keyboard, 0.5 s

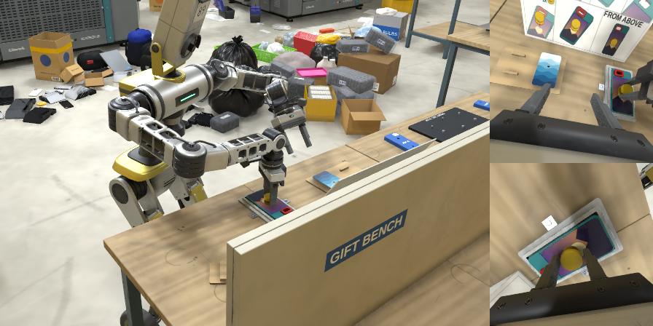R 102 886 1310, 0 100 -1, -30 1 95, 44. L 206 792 1484, 39 77 -51, -79 0 -62, 77. Base. Camera 929, 1 50 86, 100 -2 0

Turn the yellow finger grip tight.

R> x11
